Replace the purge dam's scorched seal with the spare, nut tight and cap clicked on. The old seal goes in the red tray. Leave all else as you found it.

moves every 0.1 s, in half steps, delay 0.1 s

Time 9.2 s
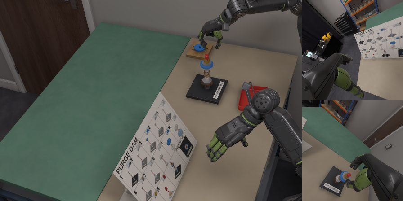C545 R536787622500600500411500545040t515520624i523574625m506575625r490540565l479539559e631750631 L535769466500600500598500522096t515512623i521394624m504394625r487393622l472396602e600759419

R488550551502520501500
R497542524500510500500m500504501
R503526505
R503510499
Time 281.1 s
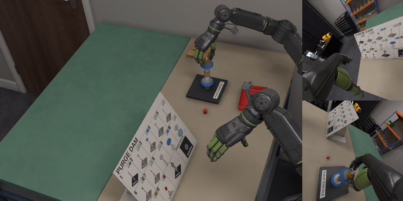C545 R532812627500600500416500447035t515522624i524572625m506572625r490540566l479540559e620792642 L535769466500600500598500522096t515512623i521394624m504394625r487393622l472396602e601759419

Rt500504500i500496500m500496500
hold
Rm500496500
Rt499498500i500496500m500496500
R503498497500502500500m500496500
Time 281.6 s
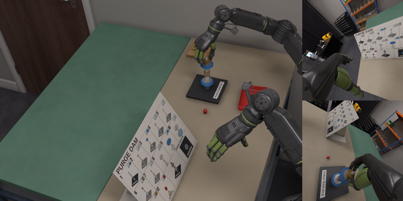C545 R532812628500600500415500447028t515524624i524567625m506567625r490540566l479540559e620792642 L535769466500600500598500522096t515512623i521394624m504394625r487393622l472396602e601759419

Ri500496500m500496500
R504496499500502500500i500496500m500496500
R504496499500504500500m500496500
R503496499500516500500i500496500m500495500
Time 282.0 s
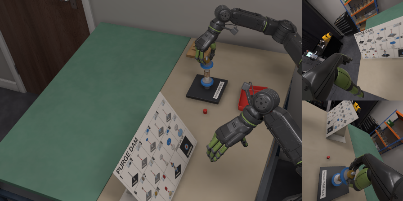C545 R532812627500600500415500448026t515522624i524563625m506563625r490540566l479540559e621793642 L535769466500600500598500522096t515512623i521394624m504394625r487393622l472396602e601759419

R503498499500530500500i500496500m500501500
R503498499500536500500i500496500
R504498499500538500500t501505500i499499500m500497499
R504498499500538500500t501513498i499496498m500492497r500501498l500500498
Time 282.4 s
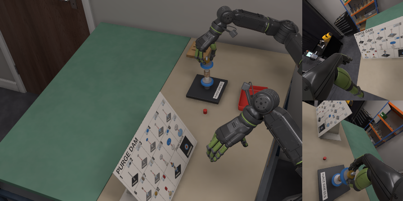C545 R532812627500600500405500468025t515522624i524560626m506563625r490540566l479540559e624793642 L535769466500600500598500522096t515512623i521394624m504394625r487393622l472396602e601759419

R502498501500538500500t502520495i498492497m500489496r500500497
R502496501500540500500t502519494i498491496m499488495r500500497l501500497
R502496501502540501500t503520494i498491497m499487495r500500497
R501496503502540501500r500500497l501500498
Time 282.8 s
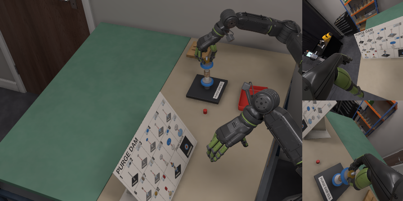C545 R532812627500600499400500496018t514527623i523559624m506562625r490540563l479540557e625794643 L535769466500600500598500522096t515512623i521394624m504394625r487393622l472396602e600759419

R503496505500536500500r500500497l500500498
R503496505500524500500r500500497l500500498
hold
Rt506519494i499494498m499485494r500501497l500501498
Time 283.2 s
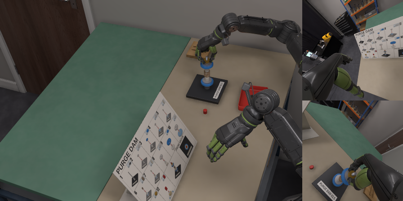C545 R532812627500600499401500517018t513527624i523557624m507562626r491540559l479540554e624793643 L535769466500600500598500522096t515512623i521394624m504394625r487393622l472396602e600759419

hold
R505498506500504500500
R505498506500520500500r499501499l500501499
R505498506501536498500
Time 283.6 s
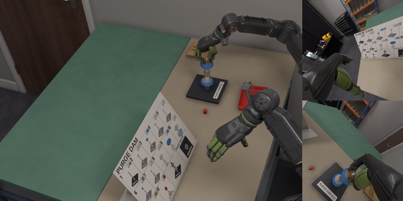C545 R532812627500600499402500519018t513527623i524557624m507562626r491541557l479541552e624793643 L535769466500600500598500522096t515512623i521394624m504394625r487393622l472396602e600759419

R505498506501528498500
Rt507519495i498495498m498484493r500502499l500501499
hold
hold
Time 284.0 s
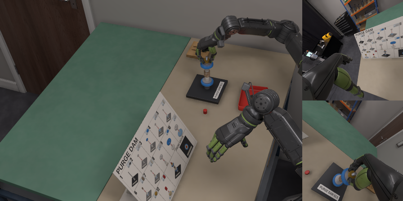C545 R532812627500600499406500533018t513527624i524557624m506563626r490543556l478542551e623793642 L535769466500600500598500522096t515512623i521394624m504394625r487393622l472396602e600759419

R505498504500504500500t507526491i498490496m500483491
R506498502501506498500t505527490i498488495
R506498502503514499500t505528490i497487495
R506498502503520499500t505527490m499483492
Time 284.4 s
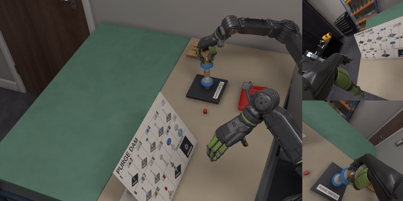C545 R532812628500600500408500539018t515527624i525559625m507561625r490543556l478542551e623793642 L535769466500600500598500522096t515512623i521394624m504394625r487393622l472396602e600759419

R505498504500524500500
R505498504500526500500
R506498502501518498500
R506498502
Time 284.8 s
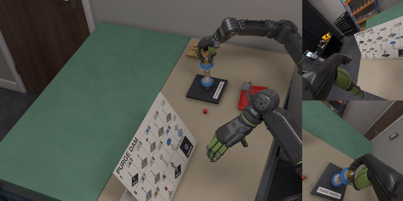C545 R532812628499600500415500552018t513527624i524559625m509561626r490543556l478542551e621792642 L535769466500600500598500522096t515512623i521394624m504394625r487393622l472396602e601759419

Rt509528490m496482490
hold
Rt507522494i498491497m498486494
Rt502507499i499497499m502495499
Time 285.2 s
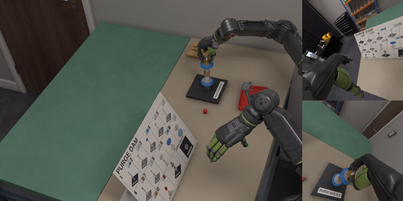C545 R532812628500600500415500552018t514527624i524559625m504559625r490543556l478542551e621792642 L535769466500600500598500522096t515512623i521394624m504394625r487393622l472396602e601759419

Rt499499500i500501500m503503501
R504498501500500500500t499497500i499502500m502504501
R503498499500498500500t499495499i500503499m501507500
R503498497t500491499i500511499m501513499r500498504l501498503
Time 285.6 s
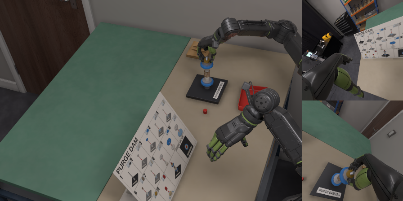C545 R532812629500600500415500553024t513524624i524563626m507563626r490543556l478542551e621792642 L535769466500600500598500522096t515512623i521394624m504394625r487393622l472396602e600759419

R503498497500498500500t501495500i500512499l501497504
R503496497t502499501i500507501m500505500r500498507l500499503
R503494497500498500500t501502501m499500500r500500504l500499502
R503482497r500500504l500500502
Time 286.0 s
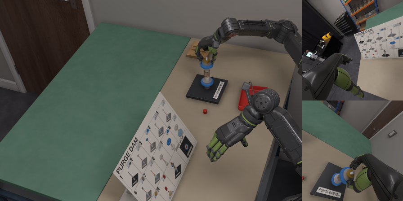C545 R532812628500600500414500552040t514519624i524574625m507574625r490541562l478540555e621792642 L535769466500600500598500522096t515512623i521394624m504394625r487393622l472396602e600759419

R503466497t501501500
R502450492r500500502l500500502
R500444487r500500502
R491468474500502500500l500500502
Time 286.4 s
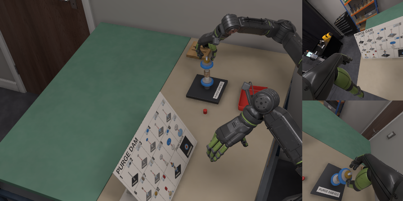C545 R532805628500600500414500551038t515520624i524573626m507573625r490541565l478540557e617791641 L535769466500600500598500522096t515512623i521394624m504394625r487393622l472396602e601759419

R483502461r500499501
R473534446
R464552432l501500501
R464564426
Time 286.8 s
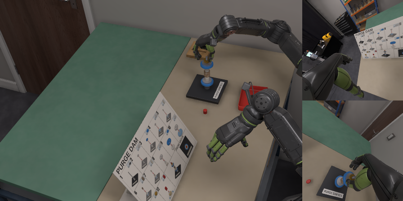C545 R528807618500600500415500552038t515520624i524573626m507573625r490540566l478540559e610790639 L535769466500600500598500522096t515512623i521394624m504394625r487393622l472396602e601759419

R469568425500502500500e463496484
R479572426l500499501e467500485
R490576430e471504487
R509582438
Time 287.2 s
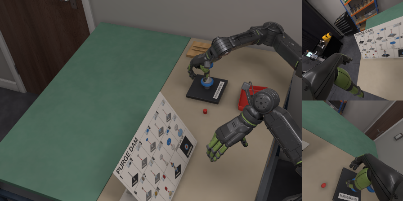C545 R522823602500600500415500553038t515520624i524573626m507573625r490540566l479539560e603790635 L535770466500600500598500522096t515512623i521394624m504394625r487393622l472396602e601759419

R523584446
R528588456500502500500
R525582466
R515562479
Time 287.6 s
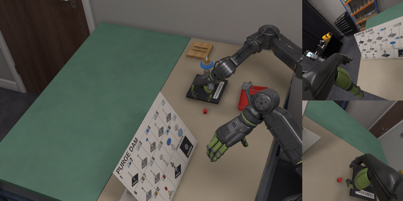C545 R526844591500600500416500553038t515520624i524573626m507573625r490540566l479539560e601794635 L535769466500600500598500522096t515512623i521394624m504394625r487393622l472396602e600759419

R507540492
R503516497
hold
hold
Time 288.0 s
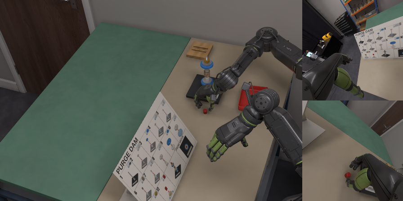C545 R527850590500600500416500554038t515520624i524573626m507573625r490540566l479539560e600795634 L535769466500600500598500522096t515512623i521394624m504394625r487393622l472396602e600759419

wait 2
R502506501t500505500i500493499m500495500
R501516503
R501524503i500494500m500495500
R502526501t500504500i500496500m500495500
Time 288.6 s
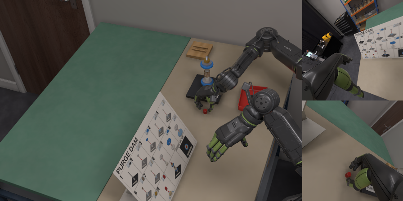C545 R527854591500600500415500553028t515525624i524567625m506568625r490540566l479539560e601795634 L535769466500600500598500522096t515512623i521394624m504394625r487393622l472396602e600759419

R503522499t500504500i500496500m500495500
R503512499t500504500i500495500m500495500
R503504499t500504500i500495500m500495500
Rt500504500i500495500m500495500
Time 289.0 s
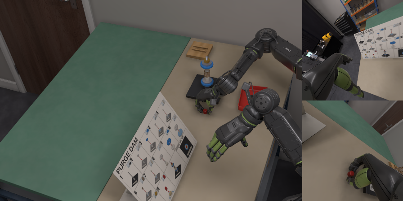C545 R527857591500600500415500553018t515529624i524561625m506562625r490540566l479539560e600796634 L535769466500600500598500522096t515512623i521394624m504394625r487393622l472396602e600759419

Rt500504500i500495500m500495500
Rt500505500i500495500m500495500
Rt499500500i499494500m500499500
Rt500505499i499498499m500499499l500500499
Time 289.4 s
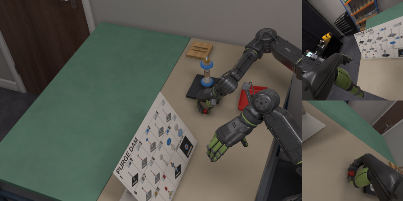C545 R527857591500600500415500553012t515531625i525557626m507558626r490540566l479539560e600796634 L535769466500600500598500522096t515512623i521394624m504394625r487393622l472396602e600759419

Rt500510497i499498498m499497498r500501498l500501498
R503500499t502514496i499497498m499495498r500500497l501500497
R503498499i499496498r500500497l501501497
R503488499i499494498m500494498r500500497
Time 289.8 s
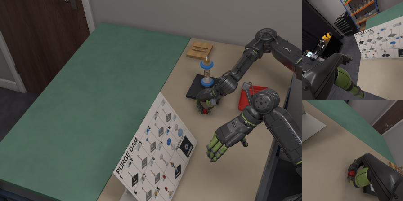C545 R527857591500600500415500553010t515533624i524557625m506558625r490540563l479539557e600796634 L535769466500600500598500522096t515512623i521394624m504394625r487393622l472396602e600759419

R503476499t501511497r500500497l501500498
R504454501i498493498m500494497r500500497l500500498
R509434505
R519418514t500511497r500500497l500500498
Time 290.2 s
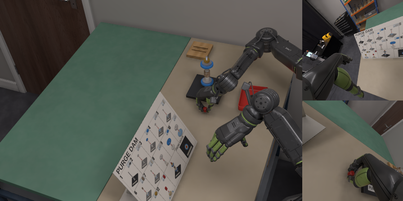C545 R527848591500600500416500554010t516532624i524557625m506557625r490540560l479540554e602795635 L535769466500600500598500522096t515512623i521394624m504394625r487393622l472396602e600759419

R528410523
R534408532i499494498m500495498r500501498l500501498
R535408534
R535408534
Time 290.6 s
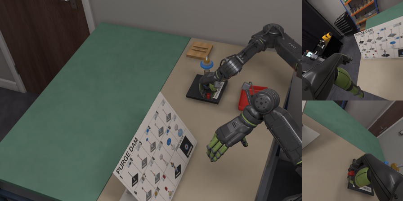C545 R533832597500600500416500554010t515532624i524557625m506557625r491541558l479540552e610792639 L535769466500600500598500522096t515512623i521394624m504394625r487393622l472396602e601759419

R537410535r499501499l500501499
R535412542
R531416549
R525428562r500501499
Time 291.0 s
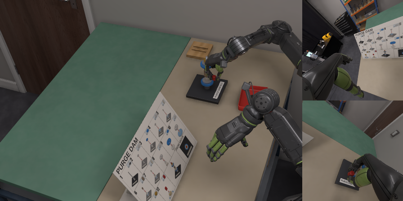C545 R540813606500600500416500553010t515532624i524557625m506557625r490542557l478542551e617791641 L535769466500600500598500522096t515512623i521394624m504394625r487393622l472396602e600759419

R517442574
R508460582
R498476581
R488488565
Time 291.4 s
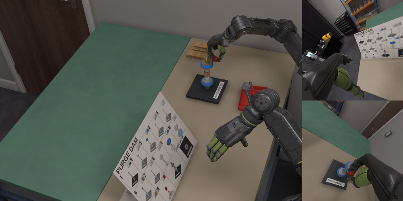C545 R541802625500600499416501553010t515532624i524557625m506557625r490542556l478542551e622791642 L535769466500600500598500522096t515512623i521394624m504394625r487393622l472396602e600759419

R483494541
R480500517
R481500500
R491500495
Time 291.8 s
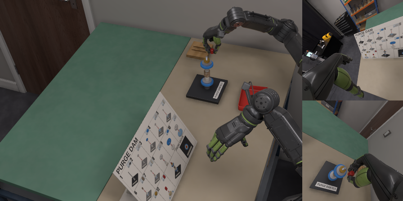C545 R537802631501600500415501553010t515532624i524557625m506557625r490542556l478542551e620791642 L535769466500600500598500522096t515512623i521394624m504394625r487393622l472396602e601759419

R499498496
hold
hold
hold
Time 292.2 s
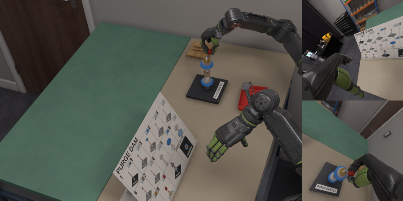C545 R536802630500600500416500554010t515532624i524557625m506557625r490542556l478542551e620791642 L535769466500600500598500522096t515512623i521394624m504394625r487393622l472396602e601759419

hold
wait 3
R499496496
R495496494
R492498491
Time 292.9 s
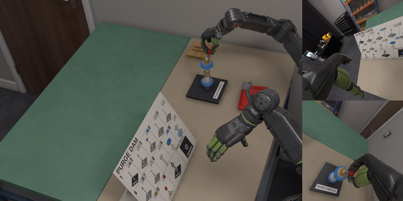C545 R536802630500600500416500554010t515532624i524557625m506557625r490542556l478542551e619791641 L535769466500600500598500522096t515512623i521394624m504394625r487393622l472396602e600759419

R488498490
R488500490
R490500493
R494502494
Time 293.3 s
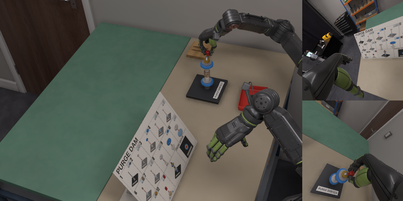C545 R533802628500600500416500554010t515532624i524557625m506557625r490542556l478542551e616791641 L535769466500600500598500522096t515512623i521394624m504394625r487393622l472396602e600759419

R497504495
R501504496
R503504499
R503506499
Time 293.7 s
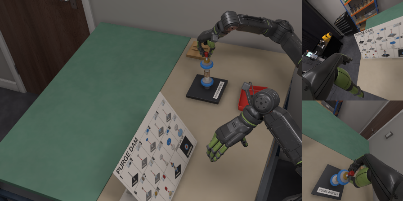C545 R532804628500600500416500554010t515532624i524557625m506557625r490542556l478542551e616791641 L535769466500600500598500522096t515512623i521394624m504394625r487393622l472396602e600759419

R503508499
hold
hold
hold
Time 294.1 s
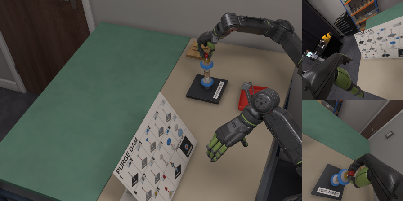C545 R532805628500600500416500554010t515532624i524557625m506557625r490542556l478542551e617791641 L535769466500600500598500522096t515512623i521394624m504394625r487393622l472396602e601759419

R503502497t501518494i498491497m500492496
R503506499t502525490i497488495m499489494r500501500
R503510499m499488494
R503510499i498488495
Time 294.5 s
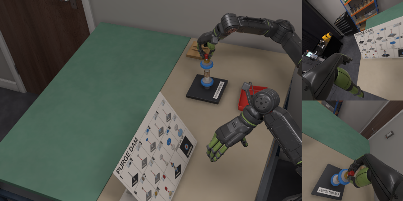C545 R532807628500600500416500554008t515533624i523556625m506557625r490543556l478542551e618791641 L535769466500600500598500522096t515512623i521394624m504394625r487393622l472396602e600759419

R503512499
R503514499500500500500
hold
R500512500
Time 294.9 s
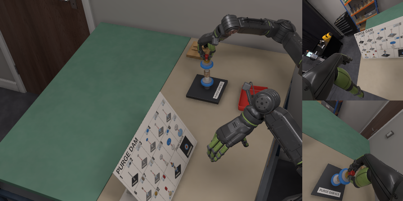C545 R532807628499600500416499554007t515534624i525555625m506557625r490543556l478542551e619791641 L535769466500600500598500522096t515512623i521394624m504394625r487393622l472396602e600759419

hold
hold
R502504501t501523491i497491496m500490495
R503496499t501521492m500491496
R501492498t501520493i497492497
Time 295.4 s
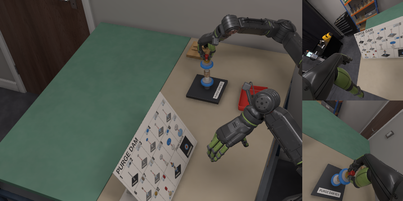C545 R532807628499600500416500553008t515533624i524555625m506557625r490543556l478542551e618791641 L535769466500600500598500522096t515512623i521394624m504394625r487393622l472396602e600759419

R503488499t501519494i498492497m500491497
R503488499t501518494
R503488499
Rt500518494i498492497
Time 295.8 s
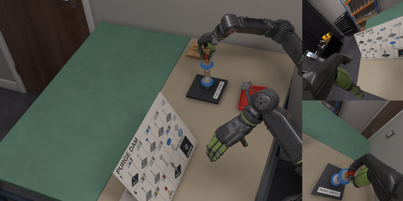C545 R532807628500600500416500554009t515533624i524555625m507557626r490543556l478542551e618791641 L535769466500600500598500522096t515512623i521394624m504394625r487393622l472396602e600759419

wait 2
Rt500509498i499496499m499496498
Rt500501500i500501500m499500500
Rt500498500i500502500m500502500
R503490499500498500500t500497500i500504500m501504500
R503486499t500491499i501512500m501512499r500499502l500499501
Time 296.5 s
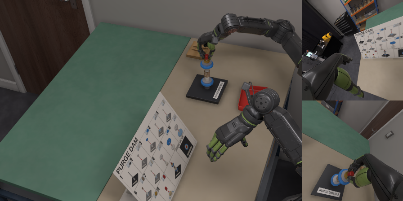C545 R532806628500600500415500553013t515530625i524558625m506559626r490543556l478542551e618791641 L535769466500600500598500522096t515512623i521394624m504394625r487393622l472396602e601759419

R505476497t500479499i500523500m500523499r500498504l500498504
R512456489i499523500m500522500r500499503l500499503
R522442477t500488500r500499507l501499506
R539442462m500504500r500499505l501499504
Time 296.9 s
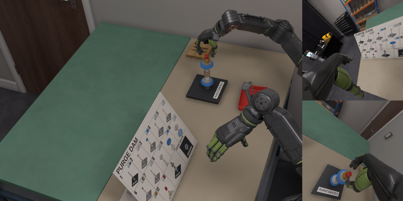C545 R534797626500600500415500553058t515510624i524583625m507584626r490541561l478540556e615790640 L535769466500600500598500522096t515512623i521394624m504394625r487393622l472396602e600759419

R556450448r500499505l501499504
R561458446
R555466450500502500500l500500501
R537478463e495490496
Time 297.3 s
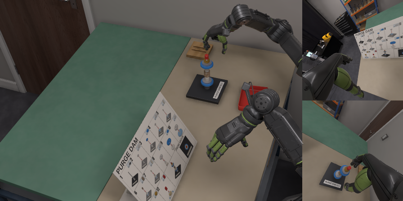C545 R546788616499600500416499554060t515509624i524584625m507584626r490540566l479539559e613789640 L535769466500600500598500522096t515512623i521394624m504394625r487393622l472396602e601759419

R520486477e499490497
R513492485499498497500e501492498
R509496492e503496499
Re510490501 Le501500503
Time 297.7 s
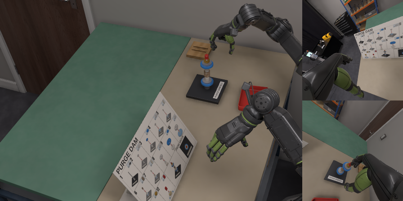C545 R549787613500600500415500553060t515509624i524584625m507584626r490540566l479539560e613787640 L535769466500600500598500522096t515512623i521394624m504394625r487393622l472396602e600759419

hold
hold
hold
hold
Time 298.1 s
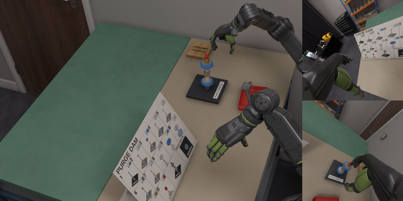C545 R549786613500600500415500553060t515509624i524584625m507584626r490540566l479539560e614786640 L535769466500600500598500522096t515512623i521394624m504394625r487393622l472396602e601759419

hold
hold
hold
hold
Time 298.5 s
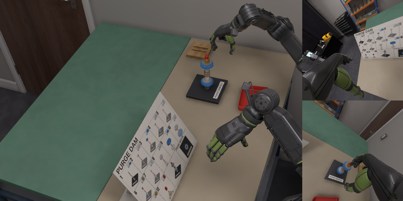C545 R549786613500600500415500553060t515509624i524584625m507584626r490540566l479539560e614786640 L535769466500600500598500522096t515512623i521394624m504394625r487393622l472396602e601759419

hold
hold
hold
hold
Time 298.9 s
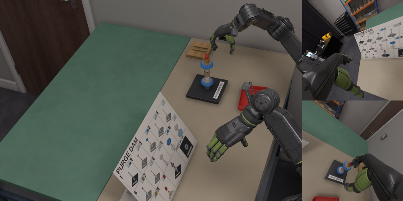C545 R549786613500600500415500553060t515509624i524584625m507584626r490540566l479539560e614786640 L535769466500600500598500522096t515512623i521394624m504394625r487393622l472396602e601759419

done
